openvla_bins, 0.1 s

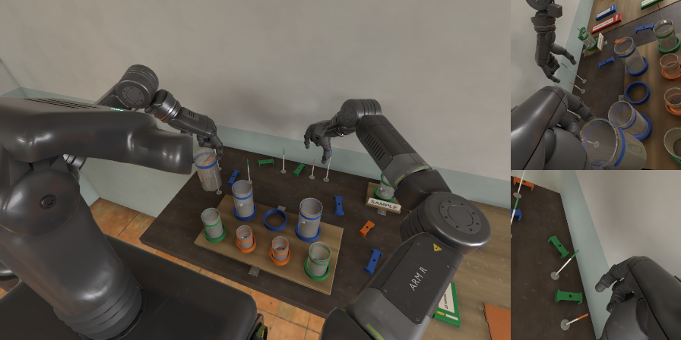R 191 -56 804, 3 70 71, -48 -61 63, 45, tips 15 6 124, 15 87 125, 7 44 74, -10 40 66, -22 38 59. L -129 -33 656, 5 74 67, -99 12 -6, 34, tips 15 -12 124, 15 -79 125, 7 -45 63, -10 -42 56, -22 -41 51. Base. Camera 652, -6 -73 -68

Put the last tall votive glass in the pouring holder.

129 129 135 127 129 130 119 128 128 128 128 128 128 128 128 128 128 128 128 128 128 128 144 125 120 128 128 128 52 128 128 128 128 128 128 128 128 128 128 128 128 128 128 128 128 128 128
